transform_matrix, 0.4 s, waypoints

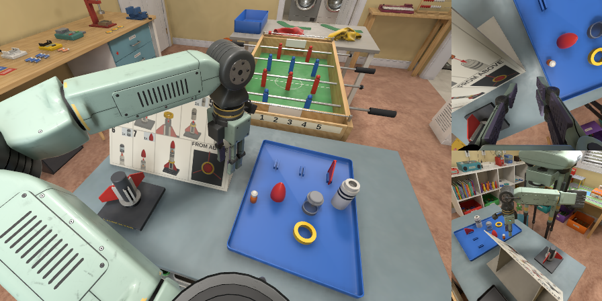R 599 20 151, 0 0 -100, -67 -74 0, 36. Base. Head 3 45. Camera 237 5 549, 71 4 -71, 6 -100 0
matrix: 0.741 -0.672 -0.004 0.599 -0.672 -0.741 0.004 0.020 -0.005 0.000 -1.000 0.151; gripper: 0.036
base: 0.000 0.000 0.000
head: 0.058 0.787

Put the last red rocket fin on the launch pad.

matrix: 0.858 -0.514 -0.002 0.629 -0.514 -0.858 -0.004 -0.125 0.000 0.004 -1.000 0.138
head: 0.056 0.786
